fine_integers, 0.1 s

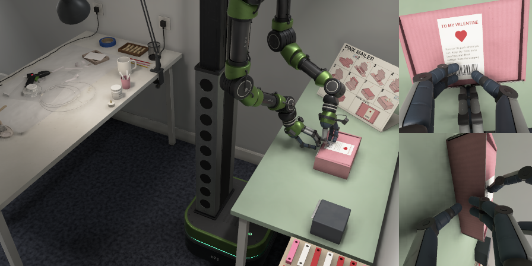R 367 1 843, 89 -1 -46, 46 -1 89, 12, tips 0 -15 145, 12 14 147, -12 14 147. L 425 0 885, 23 0 -97, -22 -97 -5, 23, tips 0 19 144, 12 -20 146, -12 -20 145. Base. Camera 598 -1575 2052, -37 71 -60, 89 46 0
36686,112,84306,15582,15395,9389,1239,0,-1530,14501,1151,1420,14656,-1152,1417,14679,42477,5,88488,-30772,3521,-3583,2256,0,1941,14422,1151,-2003,14597,-1152,-2047,14526,0,0,0

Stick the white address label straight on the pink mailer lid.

36682,103,84286,15581,15392,9393,1216,0,-1544,14501,1151,1433,14652,-1152,1417,14670,42276,21,88192,-30812,3497,-3527,3052,0,2374,14522,1151,-2269,14636,-1151,-2373,14720,19,-11,-1
